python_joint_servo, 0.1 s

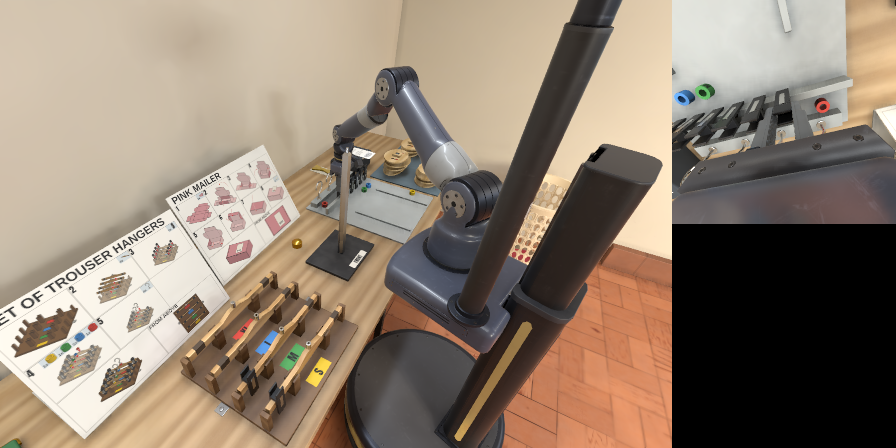R joints 15 67 60 0 53 -31, 618 -147 80, 1 0 -100, -27 96 0, 23. Torso joints 544. Base. Camera -173 708 776, 55 -58 -60, -71 -71 4
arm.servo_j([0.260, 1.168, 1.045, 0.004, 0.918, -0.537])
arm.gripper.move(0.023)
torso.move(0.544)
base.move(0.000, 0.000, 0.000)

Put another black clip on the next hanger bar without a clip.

arm.servo_j([0.259, 1.161, 1.047, 0.004, 0.923, -0.536])
arm.gripper.move(0.000)
